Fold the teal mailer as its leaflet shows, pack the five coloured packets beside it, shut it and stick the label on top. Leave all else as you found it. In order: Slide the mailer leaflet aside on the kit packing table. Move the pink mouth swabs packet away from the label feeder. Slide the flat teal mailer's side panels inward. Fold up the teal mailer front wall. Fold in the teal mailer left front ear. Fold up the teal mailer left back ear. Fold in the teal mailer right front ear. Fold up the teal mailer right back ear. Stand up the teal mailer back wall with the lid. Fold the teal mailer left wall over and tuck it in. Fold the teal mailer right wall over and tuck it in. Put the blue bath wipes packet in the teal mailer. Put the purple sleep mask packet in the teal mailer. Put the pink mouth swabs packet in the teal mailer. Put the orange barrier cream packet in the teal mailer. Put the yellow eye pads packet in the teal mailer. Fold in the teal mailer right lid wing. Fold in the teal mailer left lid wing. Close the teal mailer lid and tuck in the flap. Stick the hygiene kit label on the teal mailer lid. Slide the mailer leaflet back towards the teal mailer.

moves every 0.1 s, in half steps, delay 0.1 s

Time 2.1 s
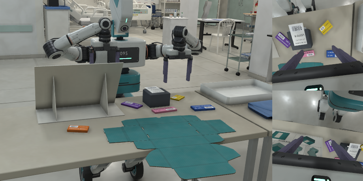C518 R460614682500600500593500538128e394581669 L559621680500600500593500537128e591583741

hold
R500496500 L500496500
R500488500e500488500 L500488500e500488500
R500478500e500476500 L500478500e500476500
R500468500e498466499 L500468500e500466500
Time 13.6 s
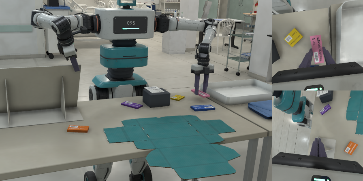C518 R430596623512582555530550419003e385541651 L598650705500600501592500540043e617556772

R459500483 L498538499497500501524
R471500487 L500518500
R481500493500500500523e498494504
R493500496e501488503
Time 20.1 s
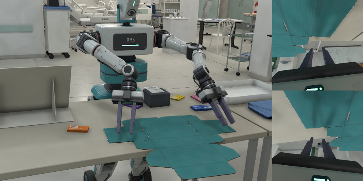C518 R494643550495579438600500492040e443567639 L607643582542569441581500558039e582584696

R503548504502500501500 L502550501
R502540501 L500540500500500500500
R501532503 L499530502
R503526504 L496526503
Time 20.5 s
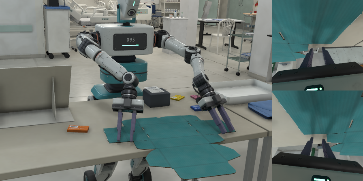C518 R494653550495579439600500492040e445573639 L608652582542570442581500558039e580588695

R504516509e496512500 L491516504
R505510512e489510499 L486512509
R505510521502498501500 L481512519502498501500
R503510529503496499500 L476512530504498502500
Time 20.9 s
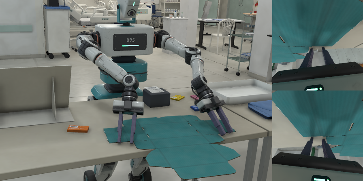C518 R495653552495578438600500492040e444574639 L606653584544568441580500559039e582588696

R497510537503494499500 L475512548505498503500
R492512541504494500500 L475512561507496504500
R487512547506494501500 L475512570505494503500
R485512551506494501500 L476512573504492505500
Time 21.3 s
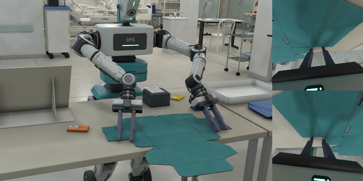C518 R493653559498577437600500497039e437569638 L601653595545568442579499562039e591586703

R485512551506494501500e458490499 L476512573504492505500
R488510545504494500500e456504498 L478512565504494505500
R492510537503496499500 L483512550504494505500
R495510527 L488512537
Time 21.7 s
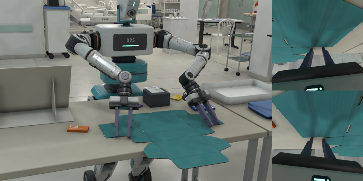C518 R491653567501579438600500501039e429568637 L597653607548568445576500565039e597585709

R498510517 L494512521
R499510511 L497510510
R496504500 L505504503
R495492493504498500500 L512492499
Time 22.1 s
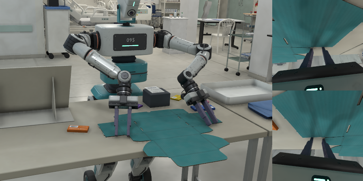C518 R490653568501578438600500502039e428568637 L597653609547569445576500565039e598585710

R493462492 L512462499
R498436495 L504438497
R499452502 L500452500
R500484500 L500484500
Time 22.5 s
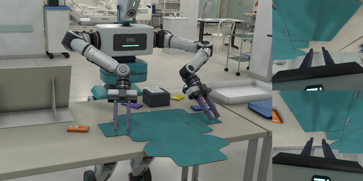C518 R490644568502579439600500502040e425563638 L598644609547570446576500566039e600580711

hold
hold
hold
hold
R502500501
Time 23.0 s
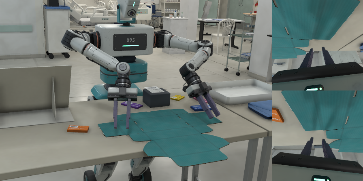C518 R490644567501579439600500502040e425563638 L598644609547570446575500566039e600580711

hold
R502500501
hold
hold
R534500522508486502540 L466502527511504505483
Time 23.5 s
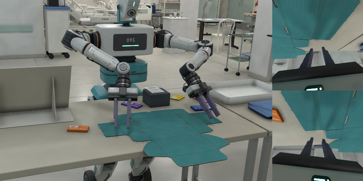C518 R490644567501579439600500502040e426563638 L598644609547570446575500566039e600580711

R567500544513472505540 L429502556522508514500
R580498555517466506540 L417500565528508516500
R580498555518466505540 L417502565529510517500
R580500555519466503540 L414502566529510517500
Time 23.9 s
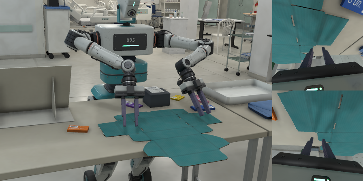C518 R504644577510585449597502522047e432563638 L584644620537581456579497561032e600577712

R580498555518466505540 L413500568528510519500
R578498554518466505533 L413500568528510519500
R573504551518468505500 L414500566529510517500
R544526532510480503500 L414500566529510517500
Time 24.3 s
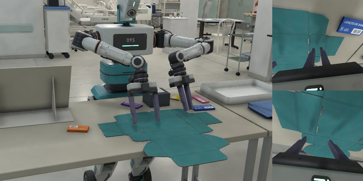C518 R521644588518592464589501546112e442565639 L566644635523593471584496554022e599575710

R515548510 L413498568528508519500
R500546500 L412498570529508517500
R498530499501500498500 L415498569529510517500
R497522501 L415498569528510519500
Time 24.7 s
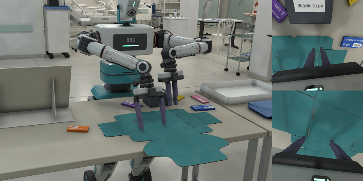C518 R525652591519593468586500552112e444570639 L547644649510599491588496548022e596576706

R499522502 L422502564527510518500
R500526504 L450530540517506511500
R498540508 L483558511507502504500
R498542508 L500560500
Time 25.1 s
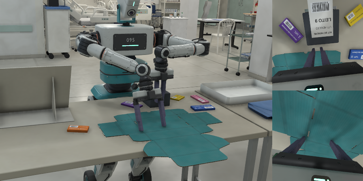C518 R524654591520592467586500552112e444571639 L534648661500600505591498542022e593581703

L504548497
L502526496
hold
hold
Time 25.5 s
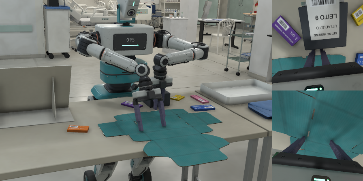C518 R524654591520592466586500552112e443571639 L534655661500600505591498542022e593583704

R495550509 L506506488
R495556511 L510504480
R493558510 L513504471
L512504472
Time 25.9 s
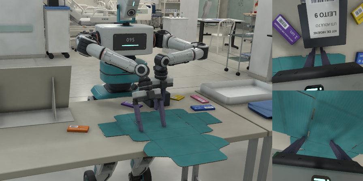C518 R524654591521591465586500552112e443571639 L535655658499600506591498542022e592583703

L510506480
L508504484
L508502484496498503500
L508500484495498506500
